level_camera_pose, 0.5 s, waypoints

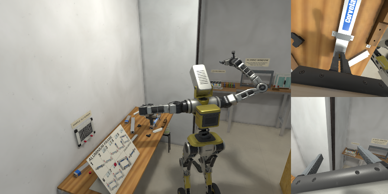R 782 382 1740, -3 7 100, 96 -26 5, 110. L 3 1003 1620, 0 100 -2, 93 -1 -37, 8. Base. Camera 1061, -2 39 92, 100 6 0
R696596685497507600596474505110 L501751655500600498593499463008 B500500500

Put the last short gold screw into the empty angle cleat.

L501754655500600498593499463000
